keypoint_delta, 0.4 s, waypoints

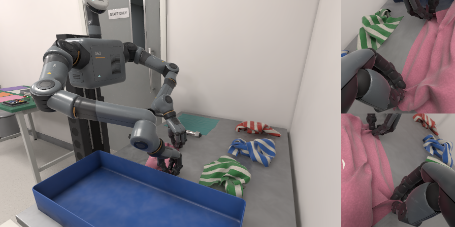R -10 444 607, 2 100 2, 78 -2 62, 0, tips 18 45 120, 24 58 124, 6 56 123, -13 52 121. L 23 444 811, 1 100 -1, -63 1 77, 0, tips 17 -45 121, 24 -58 124, 6 -57 124, -13 -53 121. Base. Camera 1260, 0 32 95, 100 0 0

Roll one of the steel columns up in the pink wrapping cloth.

R494486500496500497504500503t502514494i499486494m500496498r500501500 L495486500502500500502500500t503483492i499513495m500506498r500500500 B500500500
